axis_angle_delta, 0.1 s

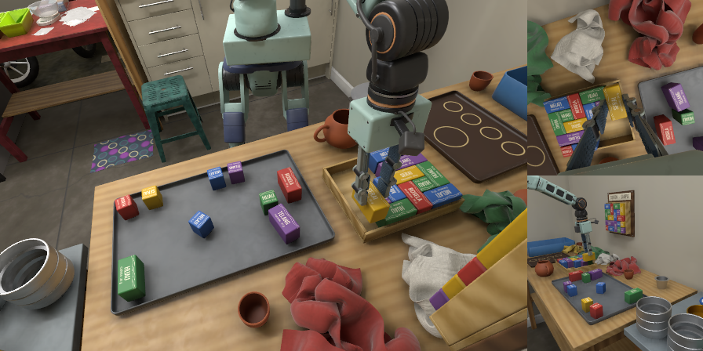R 650 229 916, 10 4 -99, 33 -94 -1, 34. Camera 982 67 1352, -65 -7 -75, -2 100 -8

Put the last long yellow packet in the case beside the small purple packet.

position: 0.0 0.0 -0.4; gripper: 3.0
